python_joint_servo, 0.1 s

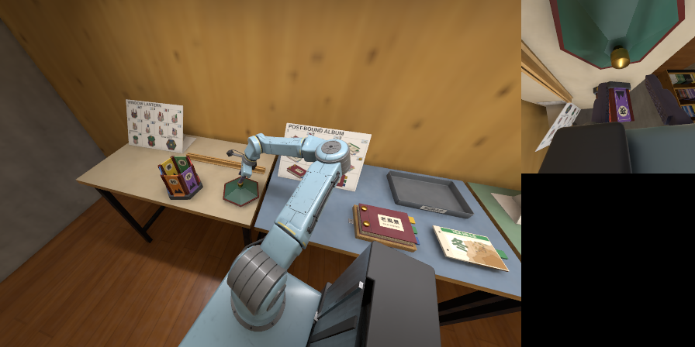R joints -78 -72 -104 104 -72 61 118, 401 -387 115, 38 25 -89, -57 82 -1, 48. Torso joints 587. Camera -17 114 738, 37 -62 -69, -86 -52 0
arm.servo_j([-1.365, -1.261, -1.814, 1.820, -1.257, 1.059, 2.056])
arm.gripper.move(0.048)
torso.move(0.587)

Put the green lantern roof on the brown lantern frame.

arm.servo_j([-1.389, -1.249, -1.877, 1.819, -1.212, 0.995, 2.050])
arm.gripper.move(0.040)
